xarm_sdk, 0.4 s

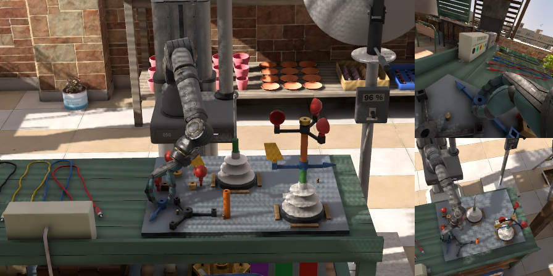R 666 -14 894, 50 0 -87, 0 -100 0, 24, tips 13 20 105, 18 55 106, 4 58 105. Base. Camera 2282 200 1891, -89 -4 -45, -3 100 -3
arm.set_servo_cartesian([666.4, -13.7, 894.2, 179.8, -29.8, 0.1])
arm.set_gripper_position(253)
arm.move_thumb(12.7, 19.6, 104.5)
arm.move_index(17.6, 54.7, 105.9)
arm.move_middle(3.9, 57.7, 105.4)
base.move(0.0, 0.0, 0.0)

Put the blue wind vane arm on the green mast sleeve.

arm.set_servo_cartesian([667.5, -13.6, 892.9, 179.8, -29.9, 0.2])
arm.set_gripper_position(187)
arm.move_thumb(12.7, 19.5, 104.6)
arm.move_index(17.7, 50.5, 105.3)
arm.move_middle(3.9, 49.6, 105.5)
